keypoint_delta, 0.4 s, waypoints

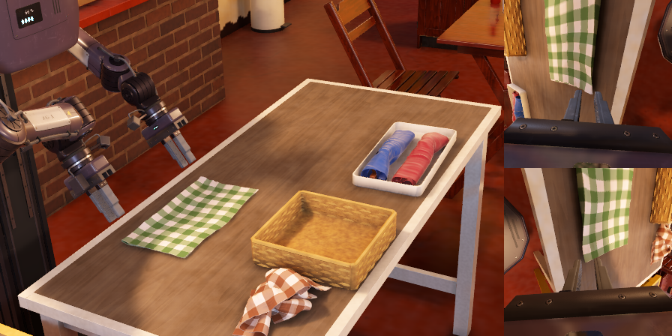R -347 846 1484, 51 81 -29, 71 -59 -40, 20. L -208 846 1730, 51 81 -29, -70 59 40, 20. Base. Camera 905, -3 45 89, 100 6 0

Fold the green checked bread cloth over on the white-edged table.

R510490505484510512487509496 L531490477472510501477511486 B500500500
